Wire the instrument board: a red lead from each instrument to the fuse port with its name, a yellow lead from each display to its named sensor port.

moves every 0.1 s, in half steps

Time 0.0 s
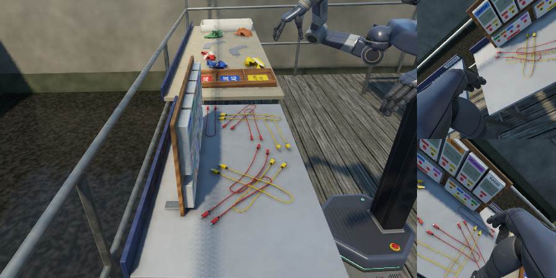C532 R589585599500600500400500497096t515488623i521606624m504606625r487607622l472604602e638592648 L633597433500600500600500503096t515512623i521394624m504394625r487393622l472396602e712601424

R504500502 L504498502
R504494502 L504492502
R501480503e500482500 L502478501e498480499
R501464503e500464500 L501464503e498464499
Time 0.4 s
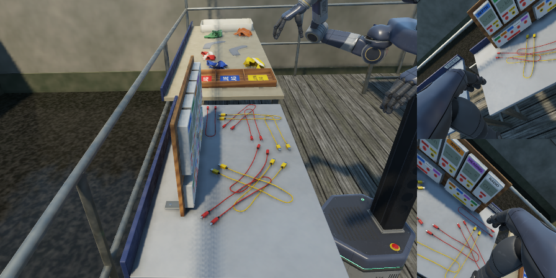C532 R589582599500600500400500497096t515488623i521606624m504606625r487607622l472604602e638590648 L633594433500600500600500503096t515512623i521394624m504394625r487393622l472396602e712599424

R504456502e500458500 L503458503e498458499
R504460502e500462500 L504460502e500462500
R504470502e500472500 L504470502e500470500
hold
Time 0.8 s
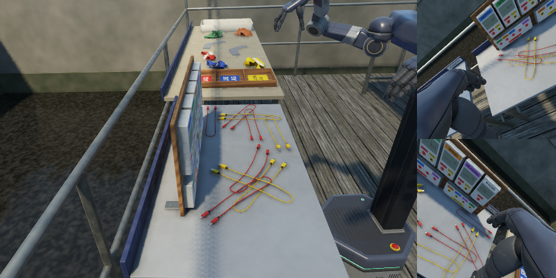C532 R589575599500600500400500497096t515488623i521606624m504606625r487607622l472604602e638581648 L633587433500600500600500503096t515512623i521394624m504394625r487393622l472396602e712591424

R501498503
hold
hold
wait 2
Li499500500m500508500r500502501
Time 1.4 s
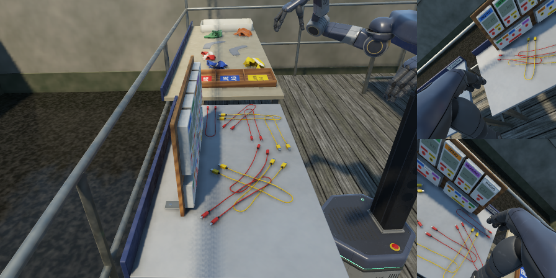C532 R589575599500600500400500497096t515488623i521606624m504606625r487607622l472604602e638581648 L633587433500600500600500503096t515512623i521394624m504394625r487393622l472396602e712591424

Li497500500m500530494r500525500l501510505
Li495500500m501553474r501555484l504540505
Li495500500m502550454r502558458l507562483
Lm502528458r502536446l506551456
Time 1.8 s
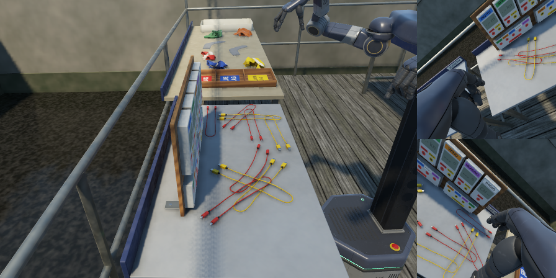C532 R589575599500600500400500497096t515488623i521606624m504606625r487607622l472604602e638581648 L633587433500600500600500503076t515512623i516395624m505448599r488448604l476439606e712591424

Lr501512464l503523457
Lr501501486l500501475
Lm500501498r500500496l500499494
Lr500500498l501500498
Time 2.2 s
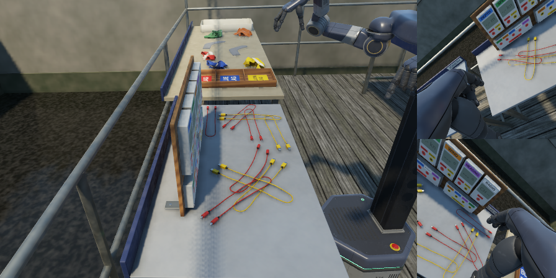C532 R589575599500600500400500497096t515488623i521606624m504606625r487607622l472604602e638581648 L633587433500600500600500503072t515512623i515395624m506456575r490460567l479461562e712591424

R503500503t500503501i500497501m500497500r500497500l500498501 L501500503t500497501i500508502l500500498
R504514517496506500500t500511501i500489501m500488500r500488500l500491504e513508521 L491516505504494502500t500489502i500517502
R503530534491512501500t500512501i500489501m500488500r500488500e531518544 L480538511508488501500t500489501i500516501
R502550555486518503500t500512500i500489500m500488500r500489500e545538558 L469562517514482502500t500488500i500511500
